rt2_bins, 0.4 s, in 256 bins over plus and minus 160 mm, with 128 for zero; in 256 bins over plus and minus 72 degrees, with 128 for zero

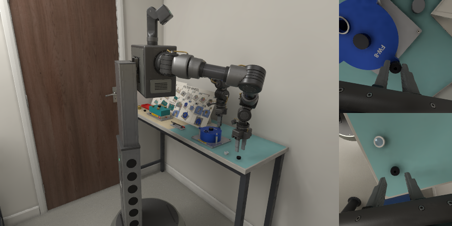R 458 -359 66, -1 0 -100, 98 21 -1, 39. L 510 -53 102, 0 0 -100, 75 67 0, 24. Base. Camera -313 -1297 639, 33 89 -30, 94 -34 1

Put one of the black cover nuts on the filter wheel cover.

0 128 128 128 128 128 128 164 128 128 123 128 128 128 222 128 128 128
